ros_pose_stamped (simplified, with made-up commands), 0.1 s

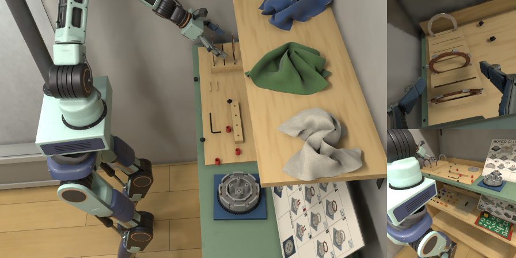R 523 338 954, 72 -3 -70, -4 -100 0, 126. Base. Camera 412 -1011 2109, -2 63 -77, 99 -8 -9
pose: {position: {x: 0.5232, y: 0.3376, z: 0.9543}, orientation: {x: 0.921, y: -0.019, z: 0.390, w: 0.011}}
gripper: {position: 0.1261}
base: {forward: 0.0000, left: 0.0000, turn_left: 0.000}

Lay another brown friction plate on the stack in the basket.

pose: {position: {x: 0.5394, y: 0.3392, z: 0.9375}, orientation: {x: 0.921, y: -0.019, z: 0.390, w: 0.011}}
